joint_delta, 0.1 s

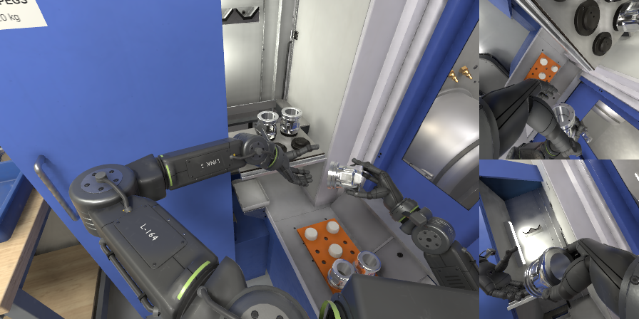R joints 8 15 -23 121 44 -24 41, 493 10 1031, 26 95 -16, 87 -16 47, 69, tips 12 2 104, 17 91 103, 2 78 105, -11 79 102, -23 79 90. L joints 95 66 -100 116 -67 33 -39, 516 117 1058, 33 -94 3, -14 -2 99, 81, tips 13 15 100, 17 -94 102, 3 -95 103, -10 -95 100, -24 -92 83. Torso joints 708. Base. Camera 5 220 1478, 75 14 -64, 17 -99 -2

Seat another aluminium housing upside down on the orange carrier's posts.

R536586471478504428469485t506548488i498469504m501487499r500500499l500501499 L571447489407424644500500t500500500i500500500m500500500r500500500l500500500 B500500500
